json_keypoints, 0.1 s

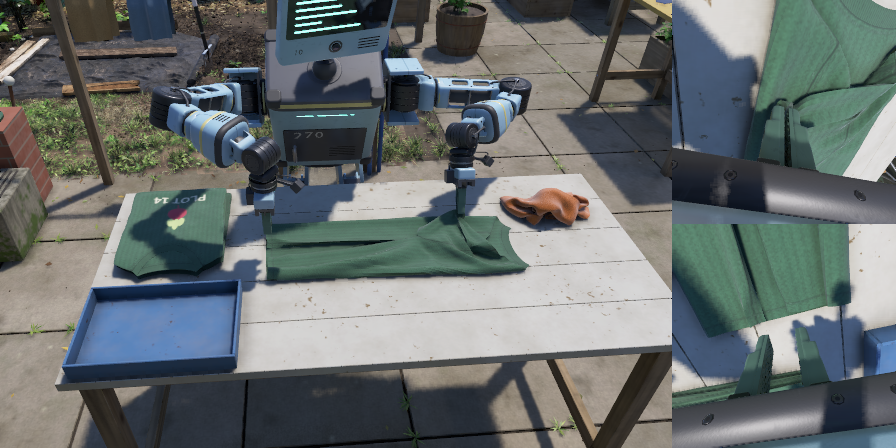R 554 -168 913, 0 -1 -100, 100 1 0, 24. L 436 370 850, 43 0 -90, 90 0 43, 3. Base. Camera 1661 -64 1798, -78 5 -63, 6 100 0
{"right": {"points": [553.8, -167.5, 1032.7, 531.5, -168.3, 912.8, 575.8, -168.0, 912.7]}, "left": {"points": [383.9, 369.8, 958.8, 445.7, 369.9, 855.3, 425.4, 369.8, 845.6]}, "base": [0.0, 0.0, 0.000]}

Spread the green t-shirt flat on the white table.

{"right": {"points": [554.0, -167.6, 1032.6, 531.6, -168.4, 912.7, 576.0, -168.0, 912.6]}, "left": {"points": [387.4, 362.5, 958.8, 448.6, 362.6, 855.0, 429.6, 362.6, 845.9]}, "base": [0.0, -0.1, 0.000]}
